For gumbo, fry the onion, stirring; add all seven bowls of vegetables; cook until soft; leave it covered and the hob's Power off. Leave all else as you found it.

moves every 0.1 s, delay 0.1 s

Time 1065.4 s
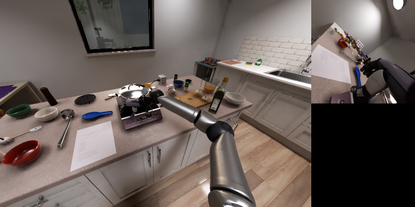C536 R460594358457590506411457513043t513511604i518568605m503568605r489568602e560580314 E476535

hold
hold
hold
hold
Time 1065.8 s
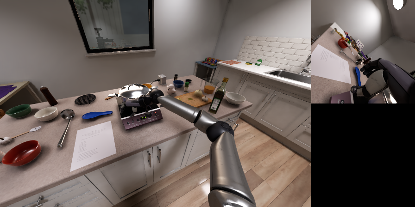C536 R460594358457590506411457513043t513511604i518568605m503568605r489568602e560580314 E476535

hold
hold
hold
hold
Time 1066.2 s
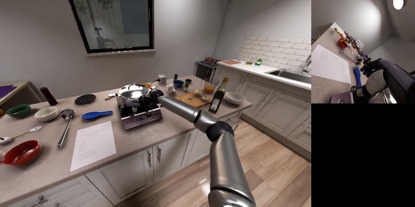C536 R460594358457590506411457513043t513511604i518568605m503568605r489568602e560580314 E476535

hold
hold
hold
hold
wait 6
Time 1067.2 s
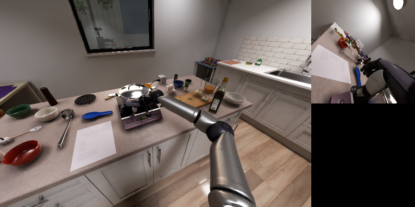C536 R460594358457590506411457513043t513511604i518568605m503568605r489568602e560580314 E476535

hold
hold
hold
hold
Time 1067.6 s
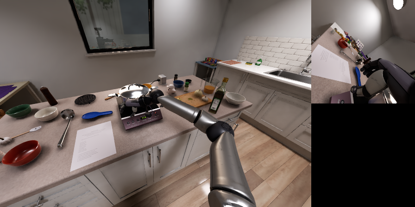C536 R460594358457590506411457513043t513511604i518568605m503568605r489568602e560580314 E476535

hold
hold
hold
hold
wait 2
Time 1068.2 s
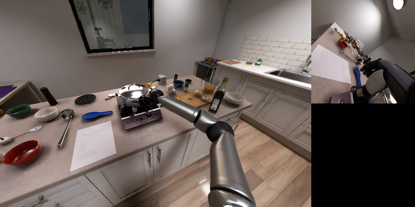C536 R460594358457590506411457513043t513511604i518568605m503568605r489568602e560580314 E476535

hold
hold
hold
hold
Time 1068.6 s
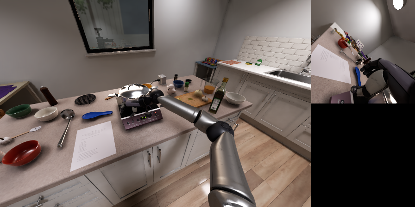C536 R460594358457590506411457513043t513511604i518568605m503568605r489568602e560580314 E476535

hold
hold
hold
hold
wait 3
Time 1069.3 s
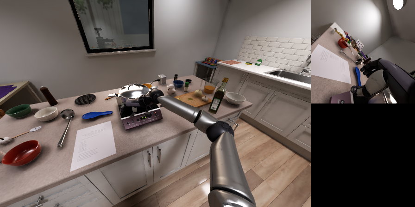C536 R460594358457590506411456513043t513511604i518568605m503568605r489568602e560580314 E476535

hold
hold
hold
hold
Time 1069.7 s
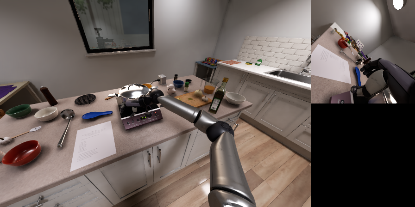C536 R460594358457590506411456513043t513511604i518568605m503568605r489568602e560580314 E476535

hold
hold
hold
hold
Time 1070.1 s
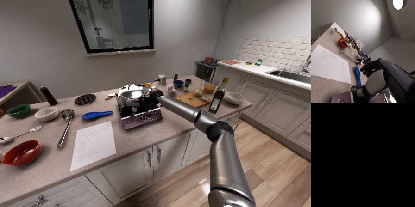C536 R460594358457590506411457513043t513511604i518568605m503568605r489568602e560580314 E476535

hold
hold
hold
hold
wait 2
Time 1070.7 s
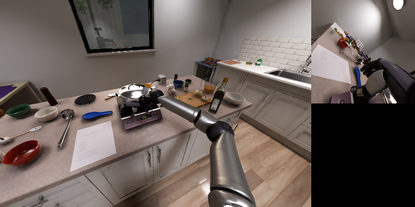C536 R460594358457590506411456513043t513511604i518568605m503568605r489568602e560580314 E476535

hold
hold
hold
hold
hold
